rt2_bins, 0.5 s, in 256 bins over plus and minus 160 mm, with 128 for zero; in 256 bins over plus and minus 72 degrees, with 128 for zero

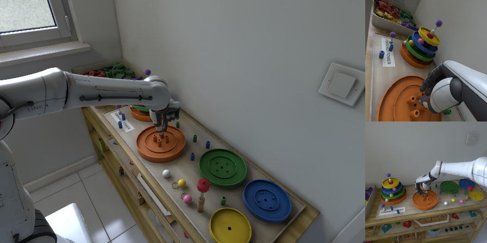R 585 196 78, 1 0 -100, 70 71 1, 10, tips 21 50 177, 34 82 178, 9 81 178, -14 61 79, -31 60 73. Base. Camera 215 -412 663, 49 62 -61, 79 -61 2

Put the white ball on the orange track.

0 92 64 146 128 128 129 188 129 119 128 128 138 128 128 139 128 128 126 135 128 125 136 128 128 128
